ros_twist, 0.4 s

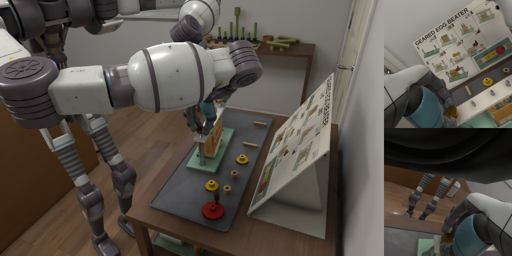R 642 102 165, -4 1 -100, -99 10 4, 19, tips 23 41 152, 34 80 154, 9 80 154. L 561 296 168, 3 0 -100, -93 -37 -3, 17, tips 22 -36 153, 34 -78 154, 10 -69 154. Base. Camera 1102 -403 605, -59 60 -54, 74 67 -6

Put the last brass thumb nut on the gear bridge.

right_twist: {linear: {x: -0.001, y: 0.001, z: -0.006}, angular: {x: 0.00, y: 0.00, z: 0.00}}
right_gripper: {position: 0.004}
right_thumb: {thumb_x: -0.001, thumb_y: 0.011, thumb_z: -0.003}
right_index: {index_x: 0.001, index_y: -0.006, index_z: 0.000}
right_middle: {middle_x: -0.001, middle_y: -0.007, middle_z: -0.001}
left_twist: {linear: {x: 0.000, y: 0.002, z: -0.007}, angular: {x: 0.00, y: 0.00, z: 0.00}}
left_gripper: {position: 0.002}
left_thumb: {thumb_x: 0.000, thumb_y: -0.001, thumb_z: 0.001}
left_index: {index_x: -0.001, index_y: 0.000, index_z: 0.000}
left_middle: {middle_x: -0.002, middle_y: 0.001, middle_z: 0.001}
cmd_vel: {linear: {x: 0.000, y: 0.000}, angular: {z: 0.000}}
